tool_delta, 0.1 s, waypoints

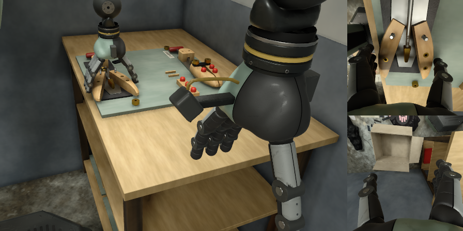R 97 247 258, 0 100 0, -41 0 91, 126, tips 0 -75 145, 23 74 147, 0 74 147, -23 74 147. L -168 426 864, 0 100 0, 92 0 39, 126, tips 0 76 145, 23 -74 147, 0 -74 146, -23 -75 146. Base. Camera 467, 3 53 85, 100 -6 0

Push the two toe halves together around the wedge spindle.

R500500500500500500500 L500500502500500498486t500490500i500511500m500511500r500512500 B500500500
